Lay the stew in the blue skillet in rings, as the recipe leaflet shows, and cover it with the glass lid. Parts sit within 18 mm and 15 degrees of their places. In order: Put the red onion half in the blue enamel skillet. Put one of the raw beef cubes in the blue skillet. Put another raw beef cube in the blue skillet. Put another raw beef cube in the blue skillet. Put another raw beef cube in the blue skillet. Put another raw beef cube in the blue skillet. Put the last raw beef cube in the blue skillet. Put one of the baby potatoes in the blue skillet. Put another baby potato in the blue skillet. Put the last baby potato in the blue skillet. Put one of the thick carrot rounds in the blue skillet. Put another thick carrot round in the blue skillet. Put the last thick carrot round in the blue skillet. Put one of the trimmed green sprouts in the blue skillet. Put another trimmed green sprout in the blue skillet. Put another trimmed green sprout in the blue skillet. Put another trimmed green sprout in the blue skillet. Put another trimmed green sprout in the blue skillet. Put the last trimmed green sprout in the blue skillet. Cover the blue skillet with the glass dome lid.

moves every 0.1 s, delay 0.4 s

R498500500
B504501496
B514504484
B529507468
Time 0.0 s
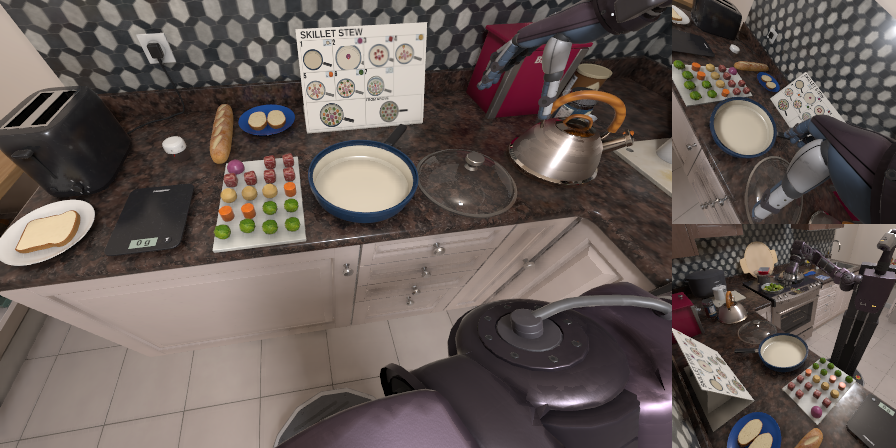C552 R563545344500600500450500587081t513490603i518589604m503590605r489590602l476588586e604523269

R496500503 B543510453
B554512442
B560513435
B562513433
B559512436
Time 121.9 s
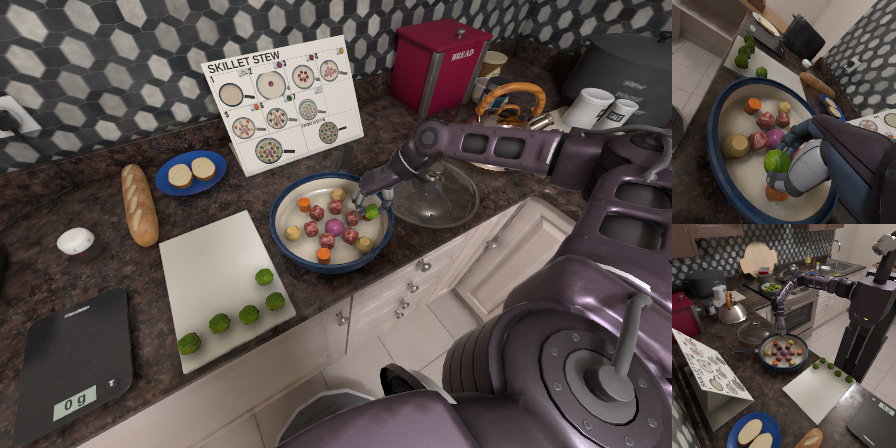C552 R520614350500600499400500501026t513520604i520559605m505558605r492536547l482535543e588551308

R499519499
R499526499
R499528499t500507499i500495499m500496499
R499524498
R499516499
R499507499
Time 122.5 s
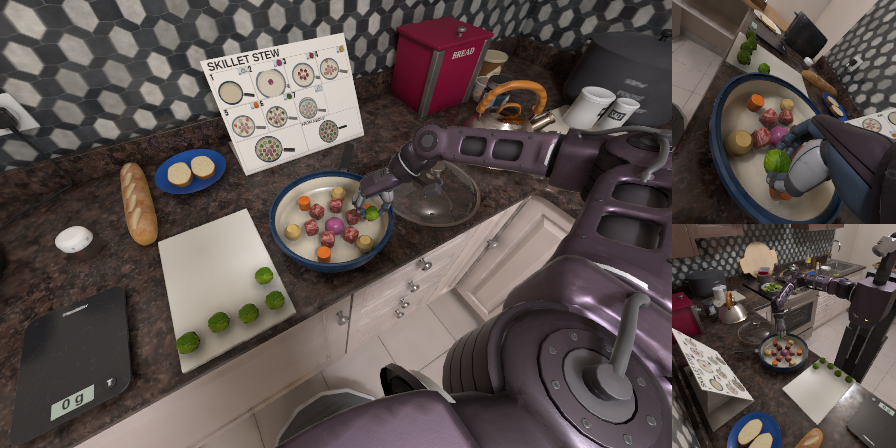C552 R520616350500600500400500501026t513520604i520559605m505558605r492536547l482535543e588552309

hold
hold
hold
hold
Rt500504500i500498500m500498500
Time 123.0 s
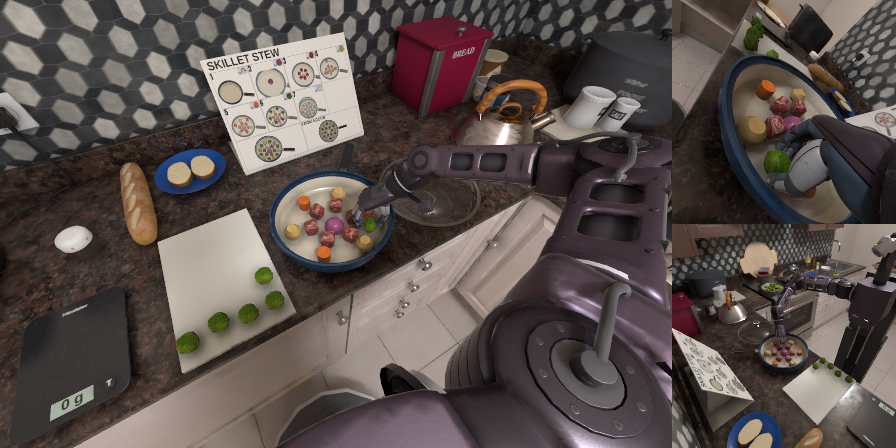C552 R520626350500600500400500501026t513520604i520558605m505558605r492536547l482535543e586554311

Rt500501500i500499500m500499500
Rt500498500i500502500m500502500
Rt500496500i500504500m500504500
Ri500504500m500504500
Rm500503500
Rm500502500r500498502l500500502
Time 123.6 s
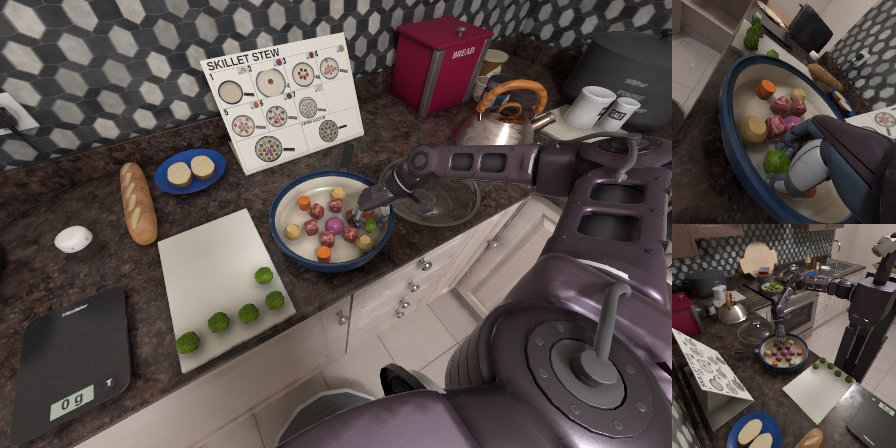C552 R520626350500600500400500501027t512519605i520559605m505558605r492536547l482535543e586554311

Ri500501500r500498505l500498504
R499493499m500501500r500499504l500499503
R499482499l501499504
R495468497r500500502l501499503
R488458492500499500500
R475462485r500500502
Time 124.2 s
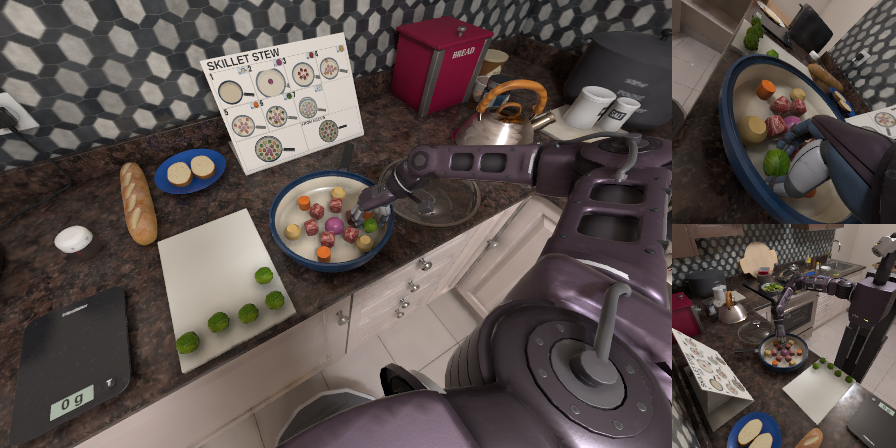C552 R520626350500600500400500501036t512515605i520563605m505563605r492534550l482534545e586554311

R460479476500498500500r500500502l500500501
R450495470500498500500
R447502469500498500500e476495522
R446503468500498500500r500500501e470494525
R446503468500498500500e465494525
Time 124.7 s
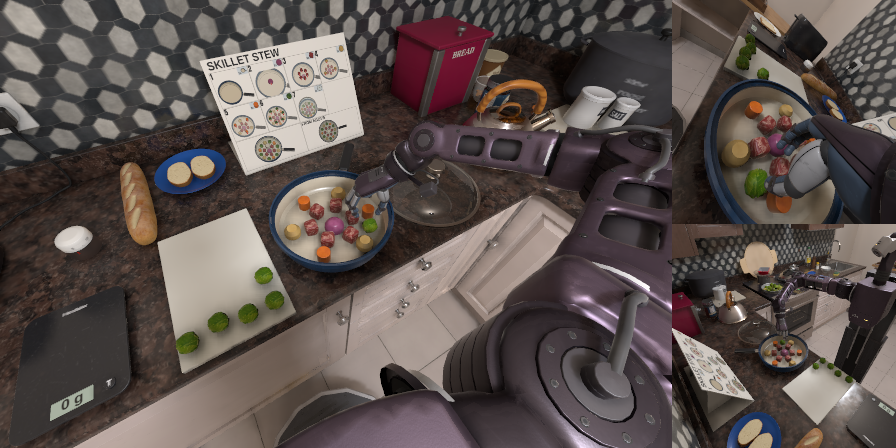C552 R516611348500600500400500500036t512515605i520564605m505564605r492534553l482533549e588551309

R447503467500498500500e461497525
R447502468499498501500e455496524
R448502468499498501500
R451504469500498500500
R460506475
